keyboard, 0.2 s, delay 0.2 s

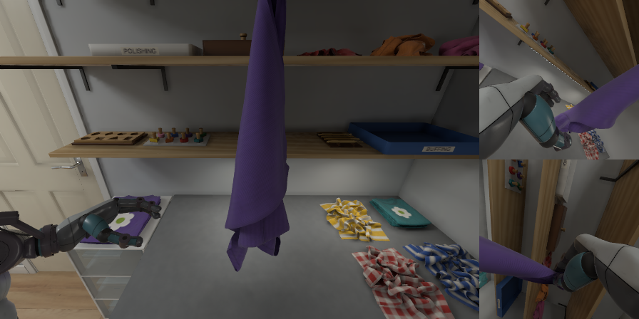R 50 -152 450, 88 37 29, -31 -1 95, 0, tips 21 48 153, 31 64 155, 7 62 153. L -237 352 357, 96 26 -2, -2 0 -100, 80, tips 22 -8 153, 30 -108 154, 6 -108 154. Base. Head 0 26. Camera 1529, 0 43 90, 100 0 0

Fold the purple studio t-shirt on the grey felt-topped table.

R> d2 f1 w1 e6 L> x1
